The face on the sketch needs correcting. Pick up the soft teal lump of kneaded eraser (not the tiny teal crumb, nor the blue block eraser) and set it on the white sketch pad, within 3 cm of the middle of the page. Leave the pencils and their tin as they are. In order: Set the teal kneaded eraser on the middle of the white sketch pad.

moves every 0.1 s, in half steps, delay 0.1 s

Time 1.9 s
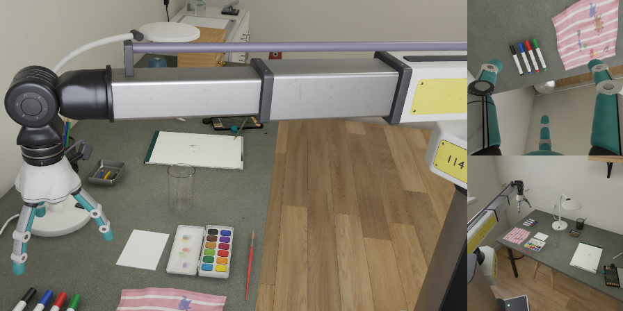C530 R435634405500600500561500421142t500418647i571541647m429541647e459573410

hold
R516500515500504500500t500504500i497498500m503498500
R541500536502510501500t500507500i494497500m506497500
R567500564502518504500t500510500i492495500m508495500
R587500581502522504500t500510500i491495500m509495500
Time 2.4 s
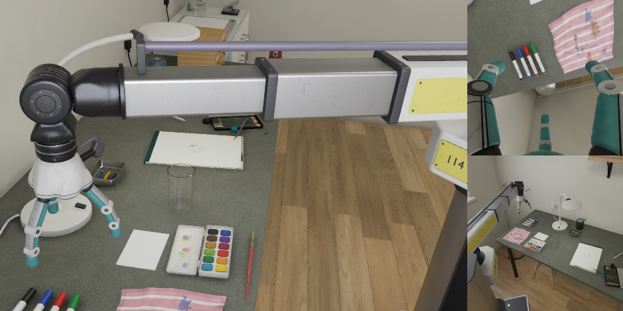C530 R442634412499600501555501417133t500425647i565537647m435537647e467573416

R596500596503526502500t500509500i491495500m509495500
R596500601503526502500t500507500i491495500m509495500
R592500603503526502500t500505500i491495500m509495500
R591500605505526504500t500505500i491495500m509495500
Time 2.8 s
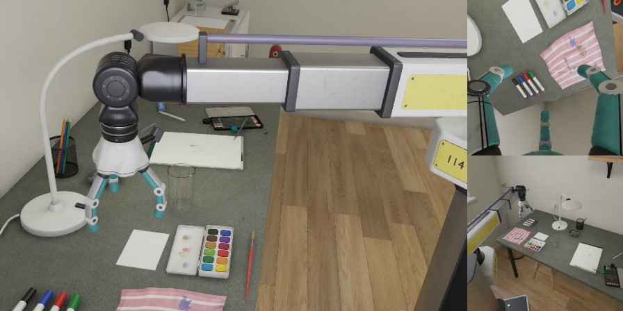C530 R462634433497600503539504408110t500436647i554531647m446531647e489573433

R586500608505526504500t500506500i491495500m509495500
R583500609503526502500t500507500i491495500m509494500
R578500612503528502500t500508500i490494500m510494500
R576500615505528504500t500508500i490494500m510494500
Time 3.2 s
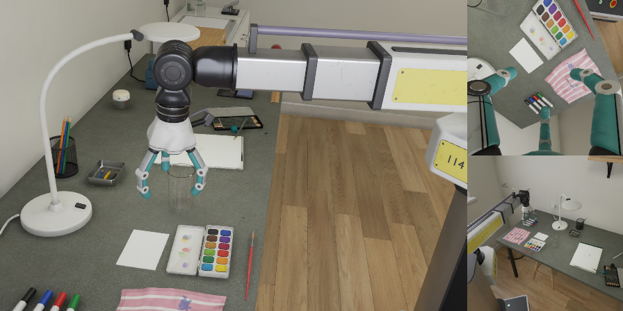C530 R480634456495600506520507402088t500443647i543525647m457525647e508573452

R571498617505526504500t500508500i490494500m510494500
R567498619505526504500t500508500i490494500m510494500
R563498621503526502500t500508500i490494500m510494500
R561498624503526502500t500509500i490494500m510494500
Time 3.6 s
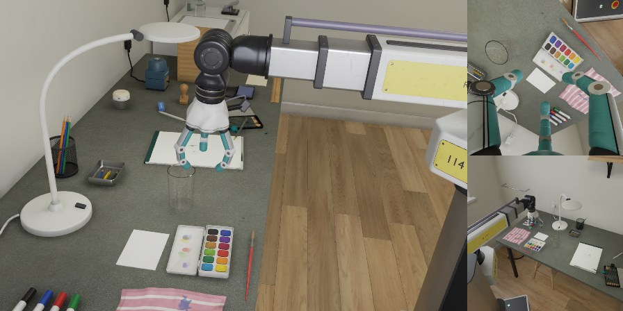C530 R494634481494599509501509400063t500453647i532518647m468518647e523572471

R554498627505526504500t500510500i490494500m510494500
R550500629505526504500t500511500i495497500m505497500
R545500630505526504500t500511499i496498499m504498499
R542498630505526504500t500511499
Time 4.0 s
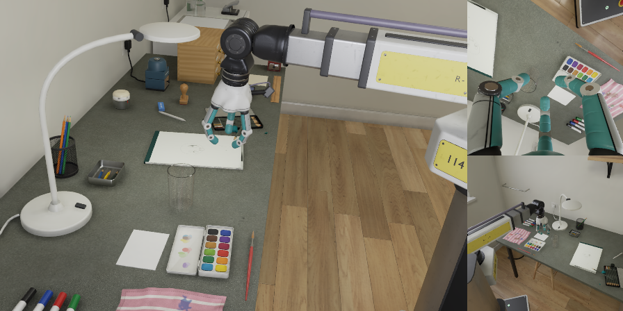C530 R505634507493599512482511402042t500466647i523513647m477513647e533573491

R536498631505526504500t500504499i493496498m507496498
R531498634505528504500t500512495i481489491m519489491
R525498635503528502500t500501500i500500501m500500501
R523498635503526502500t500502501i505503502m495503502
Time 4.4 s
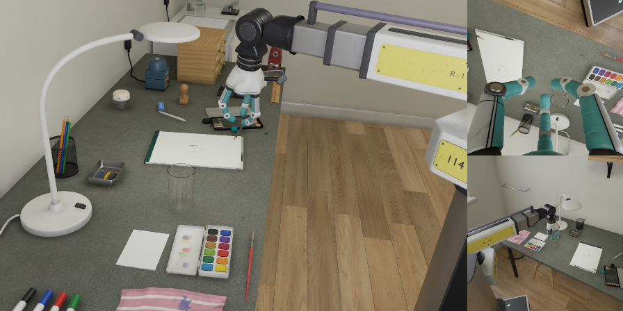C530 R513633535494599515462512408017t500477644i511507642m489506642e538573512

R517498636505526504500t500499501i504502502m496502502
R511498637506526502500t500501501i505503501m495503501
R507498639506526502500
R503498638505526504500t500500501
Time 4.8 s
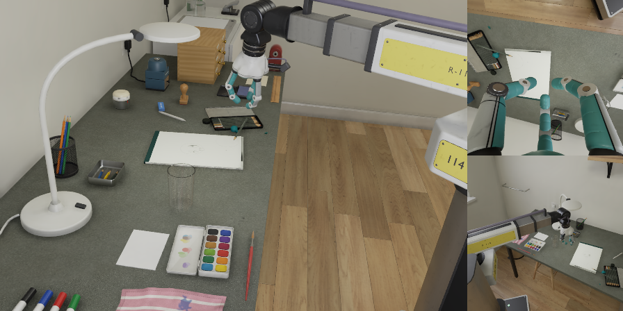C530 R516633564495598519446513417031t500476646i520511646m480511646e538573536

R500498638505528504500
R496498638505528504500
R491498637505526504500
R487498636503526502500
